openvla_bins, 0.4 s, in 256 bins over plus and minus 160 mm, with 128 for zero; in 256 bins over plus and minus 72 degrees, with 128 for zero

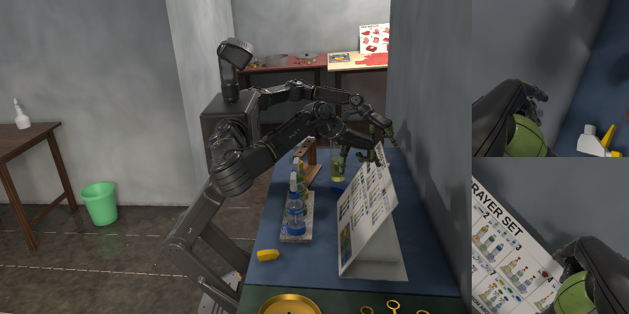R 363 28 1142, 22 89 41, 98 -21 -6, 64, tips 15 -7 124, 15 100 125, 6 43 74, -10 40 66, -22 39 59. L 649 -61 1715, 32 91 25, -51 -6 86, 67, tips 15 9 124, 15 -103 124, 6 -44 74, -10 -41 65, -22 -39 59. Base. Camera 1642, -11 -90 -41

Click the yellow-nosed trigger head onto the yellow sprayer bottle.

128 128 128 128 128 128 171 128 128 128 128 128 128 128 128 128 128 128 128 128 128 128 124 126 139 103 89 135 178 128 128 128 128 128 128 128 128 128 128 128 128 128 128 128 128 128 128
